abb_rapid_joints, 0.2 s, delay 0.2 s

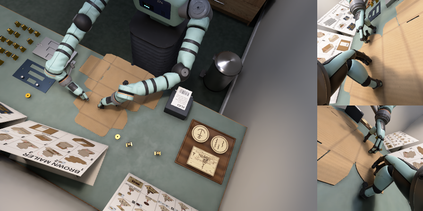R joints 73 25 -21 36 109 -89 -41, 667 -118 4, -2 19 -98, 28 94 17, 32, tips 13 9 91, 13 70 91, 5 37 62. L joints 72 26 -43 63 86 -72 3, 648 29 14, 1 0 -100, -57 82 -1, 59, tips 12 -3 104, 18 -75 105, 3 -74 105. Torso joints 175. Base. Camera 888 358 1022, -34 -10 -93, -47 88 8
T_ROB_R: MoveAbsJ [72.5,24.6,-21.5,36.5,109.3,-88.6,-41.3], vmax, fine, tool0;
T_ROB_R: g_MoveTo 31.5;
T_ROB_R: Set_thumb [13.2,9.1,91.1];
T_ROB_R: Set_index [13.2,69.8,91.2];
T_ROB_R: Set_middle [5.2,36.7,62.4];
T_ROB_L: MoveAbsJ [72.4,26.2,-42.9,63.4,86.1,-71.7,3.3], vmax, fine, tool0;
T_ROB_L: g_MoveTo 58.7;
T_ROB_L: Set_thumb [12.0,-2.8,103.9];
T_ROB_L: Set_index [18.2,-74.5,105.0];
T_ROB_L: Set_middle [3.4,-73.6,104.5];
Set_torso [174.5];
Set_base [0.0,0.0,0.0];

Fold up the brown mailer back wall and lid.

T_ROB_R: MoveAbsJ [76.0,22.2,-21.2,28.9,108.8,-87.5,-45.3], vmax, fine, tool0;
T_ROB_R: Set_thumb [13.1,8.9,91.0];
T_ROB_R: Set_middle [5.2,36.8,62.4];
T_ROB_L: MoveAbsJ [71.4,25.6,-42.8,62.1,85.5,-70.0,1.3], vmax, fine, tool0;
T_ROB_L: g_MoveTo 57.6;
T_ROB_L: Set_thumb [14.5,-5.7,105.0];
T_ROB_L: Set_index [18.1,-74.3,105.7];
T_ROB_L: Set_middle [3.3,-77.1,106.1];
Set_torso [173.4];
Set_base [0.0,0.1,0.0];
